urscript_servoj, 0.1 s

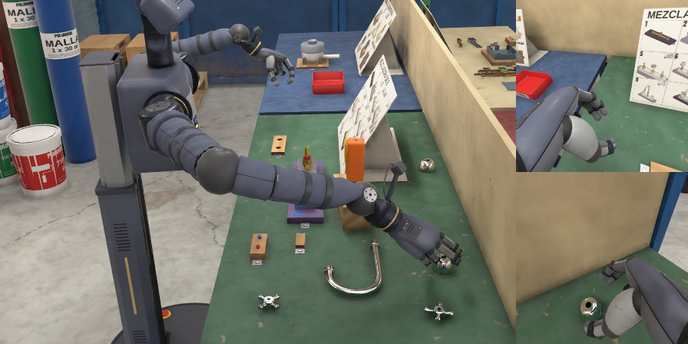R joints 99 67 -119 80 55 -26 107, 676 -490 66, 51 39 -77, 61 -79 0, 70, tips 15 4 125, 24 89 125, 6 90 125, -10 40 66, -21 40 59. L joints 107 114 -93 123 87 -58 49, 403 458 173, 24 -43 -87, -88 -48 0, 38, tips 15 -21 124, 23 -74 125, 6 -73 126, -10 -41 66, -21 -39 60. Torso joints 656. Base. Camera 281 -1641 838, 1 90 -43, 100 -3 -6
servoj([1.7221, 1.1775, -2.0726, 1.3919, 0.9647, -0.4591, 1.8704]) # right
rq_move(68) # right
set_thumb([0.015, 0.004, 0.125]) # right
set_index([0.024, 0.089, 0.125]) # right
set_middle([0.006, 0.090, 0.125]) # right
set_ring([-0.010, 0.040, 0.066]) # right
set_little([-0.021, 0.040, 0.059]) # right
servoj([1.8606, 1.9931, -1.6284, 2.1526, 1.5173, -1.0053, 0.8502]) # left
rq_move(155) # left
set_thumb([0.015, -0.021, 0.124]) # left
set_index([0.023, -0.074, 0.125]) # left
set_middle([0.006, -0.073, 0.126]) # left
set_ring([-0.010, -0.041, 0.066]) # left
set_little([-0.021, -0.039, 0.060]) # left
set_torso([0.656])
set_base([0.000, 0.000, 0.0000])

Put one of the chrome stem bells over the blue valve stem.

servoj([1.6701, 1.1443, -2.0544, 1.3664, 0.9089, -0.4437, 1.9365]) # right
set_index([0.024, 0.090, 0.125]) # right
set_ring([-0.010, 0.040, 0.065]) # right
set_thumb([0.016, -0.021, 0.124]) # left
set_ring([-0.010, -0.040, 0.065]) # left
set_little([-0.021, -0.039, 0.059]) # left
set_base([0.000, 0.000, -0.0005])
